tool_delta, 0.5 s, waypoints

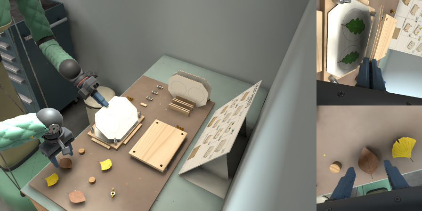R -338 825 563, 0 100 0, -57 0 -82, 57. L -207 756 796, 71 58 -41, 50 -82 -29, 3. Base. Camera 888, 2 69 73, 100 -3 0

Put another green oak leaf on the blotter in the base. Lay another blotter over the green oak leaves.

R500498500 L503500500500500500497
